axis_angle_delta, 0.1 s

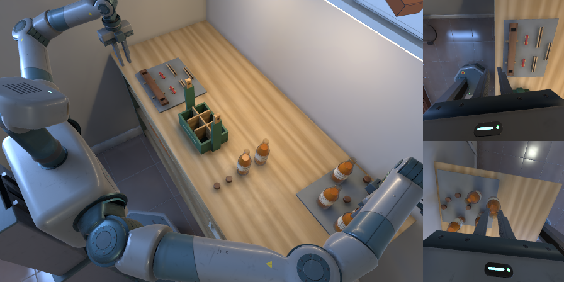R 683 -578 229, 0 -1 -100, -99 12 -1, 25. L 447 481 259, 0 0 -100, 100 0 0, 24. Base. Camera 150 -495 1034, 35 43 -83, 78 -63 0

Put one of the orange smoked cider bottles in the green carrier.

right position: -1.3 6.5 2.7; rotation: 0.92 0.38 -0.05 0.5; gripper: 0.0
left position: 0.1 0.0 -0.1
base: 0.0 0.0 0.0
